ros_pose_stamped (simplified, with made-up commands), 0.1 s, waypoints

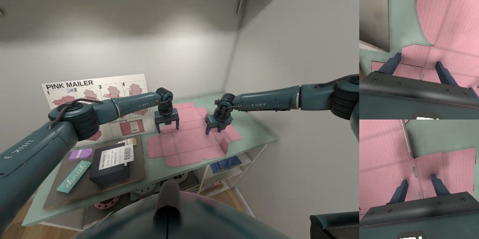R 524 -213 16, 17 3 -98, 18 -98 0, 60. L 559 26 14, 2 -3 -100, 17 -99 3, 89. Base. Camera 109 -5 494, 73 -5 -68, -7 -100 0
right_pose: {position: {x: 0.5241, y: -0.2133, z: 0.0161}, orientation: {x: -0.992, y: -0.090, z: -0.086, w: 0.008}}
right_gripper: {position: 0.0597}
left_pose: {position: {x: 0.5586, y: 0.0263, z: 0.0138}, orientation: {x: 0.996, y: 0.083, z: 0.006, w: 0.014}}
left_gripper: {position: 0.0894}
base: {forward: 0.0000, left: 0.0000, turn_left: 0.000}

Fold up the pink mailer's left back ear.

right_pose: {position: {x: 0.5247, y: -0.2133, z: 0.0043}, orientation: {x: -0.992, y: -0.090, z: -0.085, w: 0.009}}
left_pose: {position: {x: 0.5610, y: 0.0181, z: 0.0138}, orientation: {x: 0.996, y: 0.087, z: 0.005, w: 0.014}}
base: {forward: -0.0003, left: -0.0004, turn_left: 0.000}
